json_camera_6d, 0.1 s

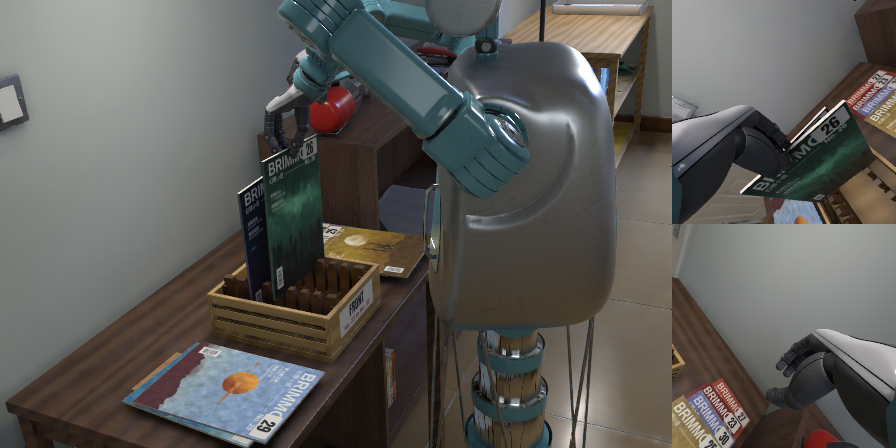R -60 -288 1739, -10 89 44, -98 -17 11, 30, tips 15 24 125, 21 69 126, 4 69 126. L -87 -138 1465, 3 93 36, 89 14 -44, 0, tips 14 -40 123, 21 -54 124, 4 -54 125. Base. Camera 842, -6 -91 -41
{"right": {"position": [-0.060, -0.288, 1.739], "rotation": [-0.172, 0.421, -0.891, -0.980, -0.169, 0.109], "gripper": 0.030, "thumb": [0.015, 0.024, 0.125], "index": [0.021, 0.069, 0.126], "middle": [0.004, 0.069, 0.126]}, "left": {"position": [-0.087, -0.138, 1.465], "rotation": [0.461, -0.329, 0.824, 0.887, 0.138, -0.441], "gripper": 0.000, "thumb": [0.014, -0.040, 0.123], "index": [0.021, -0.054, 0.124], "middle": [0.004, -0.054, 0.125]}, "base": [0.000, 0.000, 0.000]}

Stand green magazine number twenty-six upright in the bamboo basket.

{"right": {"position": [-0.060, -0.288, 1.739], "rotation": [-0.172, 0.421, -0.891, -0.980, -0.169, 0.109], "gripper": 0.030, "thumb": [0.015, 0.024, 0.125], "index": [0.021, 0.069, 0.126], "middle": [0.004, 0.069, 0.126]}, "left": {"position": [-0.084, -0.138, 1.471], "rotation": [0.464, -0.329, 0.823, 0.885, 0.138, -0.444], "gripper": 0.000, "thumb": [0.014, -0.053, 0.118], "index": [0.021, -0.047, 0.121], "middle": [0.004, -0.049, 0.122]}, "base": [0.000, 0.000, 0.000]}
